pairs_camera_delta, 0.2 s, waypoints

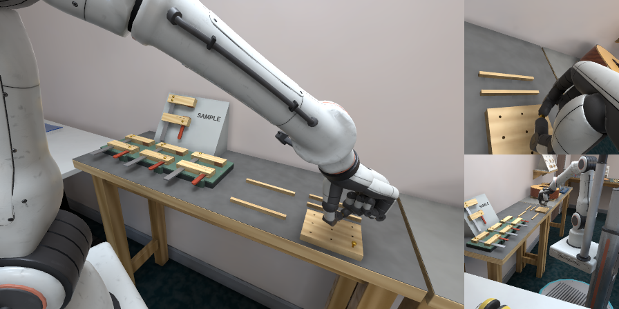R 257 154 526, 4 89 46, 90 -23 36, 0, tips 24 54 153, 26 80 156, 10 64 89, -14 60 80, -31 59 72. Base. Camera 392, 6 -91 -42

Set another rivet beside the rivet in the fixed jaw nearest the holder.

position x=-67 y=-48 z=+42 rotation rx=-0.2 ry=-0.5 rz=+0.9 thumb thumb_x=+1 thumb_y=+7 thumb_z=-3 index index_x=+1 index_y=-7 index_z=-3 middle middle_x=+0 middle_y=+0 middle_z=+0 ring ring_x=+0 ring_y=+0 ring_z=+0 little little_x=+1 little_y=-1 little_z=+0 | base forward=+0 left=+0 turn_left=+0.0
